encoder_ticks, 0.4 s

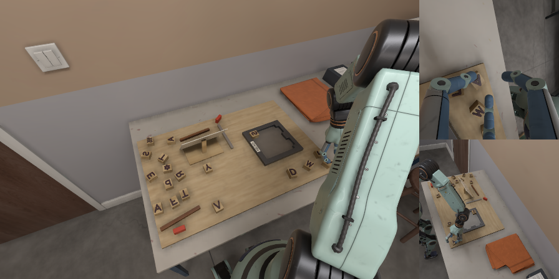R joints 50 39 98 -23 51 -170, 211 -438 82, -42 -12 -90, -67 71 22, 53, tips 0 -34 147, 29 17 146, -30 17 147. Torso joints 287. Base. Camera 41 180 711, 56 -25 -79, -40 -92 0
2622,2496,3161,1781,2634,118,53,0,-34,147,29,17,146,-30,17,147,287,0,0,2048

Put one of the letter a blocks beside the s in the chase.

2621,2500,3161,1779,2631,123,53,0,-34,147,29,17,146,-31,18,147,287,0,0,2048
